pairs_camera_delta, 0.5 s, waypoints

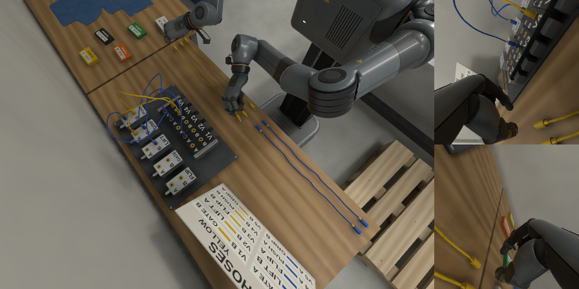R -206 -491 914, -36 -22 91, -90 35 -27, 11, tips 17 27 124, 25 65 125, 6 44 75, -13 40 67. L 79 -130 763, 36 71 60, 66 -65 38, 11, tips 16 -27 124, 25 -65 125, 6 -44 75, -13 -40 67. Base. Camera 754, -5 -34 -94

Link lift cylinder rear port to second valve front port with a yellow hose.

R: position x=+0 y=+1 z=-1 rotation rx=-0.6 ry=+0.4 rz=+0.1 thumb thumb_x=+0 thumb_y=+0 thumb_z=+0 index index_x=+0 index_y=+0 index_z=+0 middle middle_x=+0 middle_y=+0 middle_z=+0 ring ring_x=+0 ring_y=+0 ring_z=+0 | L: position x=+6 y=-4 z=+6 rotation rx=-3.8 ry=+4.0 rz=-0.1 grip=+1 thumb thumb_x=+0 thumb_y=+0 thumb_z=+0 index index_x=+0 index_y=+0 index_z=+0 middle middle_x=+0 middle_y=+0 middle_z=+0 ring ring_x=+0 ring_y=+0 ring_z=+0 | base forward=+0 left=+0 turn_left=+0.0
